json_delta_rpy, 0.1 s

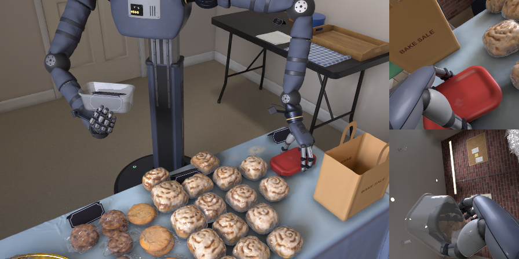R 500 -5 282, -4 50 86, 100 8 0, 69, tips 15 6 124, 21 90 125, 4 90 125, -13 90 122, -28 86 109. L 318 602 23, 12 -12 -99, -72 -70 0, 96, tips 15 8 124, 24 -104 125, 6 -102 126, -10 -40 65, -21 -39 58. Camera 1399 461 835, -81 -17 -55, -21 98 1

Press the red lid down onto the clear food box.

{"right": {"grip": 0.56, "thumb": {"thumb_x": 1.5, "thumb_y": 0.9, "thumb_z": -0.9}}, "left": {"grip": 0.83, "thumb": {"thumb_x": -0.7, "thumb_y": -2.7, "thumb_z": -0.4}, "index": {"index_x": -0.1, "index_y": 2.0, "index_z": 0.1}, "middle": {"middle_x": 0.3, "middle_y": 2.1, "middle_z": 0.2}, "ring": {"ring_x": 0.0, "ring_y": 0.2, "ring_z": -1.1}, "little": {"little_x": 1.1, "little_y": 0.2, "little_z": -1.3}}}
